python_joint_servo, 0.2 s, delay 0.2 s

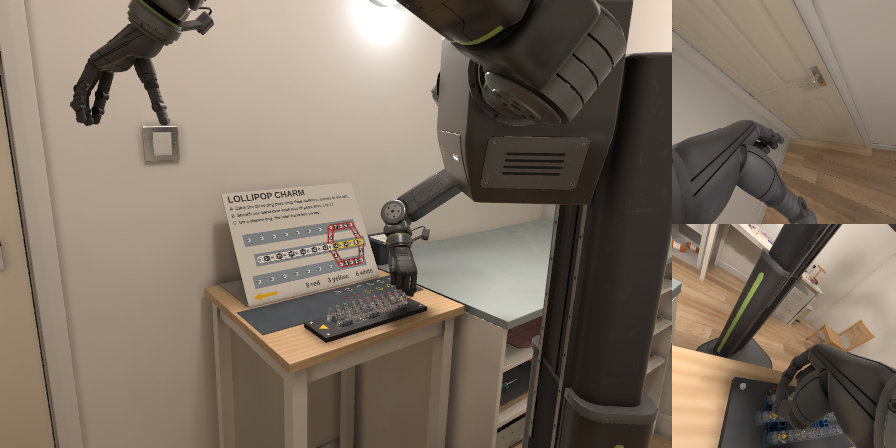R joints -57 54 15 106 94 -65 -115, 144 -372 43, 0 0 -100, -16 99 0, 0, tips 15 35 92, 17 43 93, 6 37 53, -8 36 47, -18 35 42. L joints 123 28 -112 98 83 -67 72, 568 70 461, 0 0 -100, -100 0 0, 81, tips 13 10 103, 18 -89 104, 3 -89 105, -11 -90 102, -24 -88 86. Torso joints 860. Base. Camera 238 682 466, 7 -97 -23, -100 -8 1
right.servo_j([-0.989, 0.943, 0.270, 1.852, 1.642, -1.138, -2.015])
right.gripper.move(0.000)
right.move_thumb(0.015, 0.035, 0.092)
right.move_index(0.017, 0.043, 0.093)
right.move_middle(0.006, 0.037, 0.053)
right.move_ring(-0.008, 0.036, 0.047)
right.move_little(-0.018, 0.035, 0.042)
left.servo_j([2.154, 0.486, -1.957, 1.715, 1.448, -1.170, 1.265])
left.gripper.move(0.081)
left.move_thumb(0.013, 0.010, 0.103)
left.move_index(0.018, -0.089, 0.104)
left.move_middle(0.003, -0.089, 0.105)
left.move_ring(-0.011, -0.090, 0.102)
left.move_little(-0.024, -0.088, 0.086)
torso.move(0.860)
base.move(0.000, 0.000, 0.000)

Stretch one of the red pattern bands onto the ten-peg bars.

right.servo_j([-0.942, 0.957, 0.244, 1.825, 1.648, -1.149, -2.010])
right.move_thumb(0.016, 0.043, 0.087)
right.move_index(0.018, 0.036, 0.088)
right.move_little(-0.018, 0.034, 0.043)
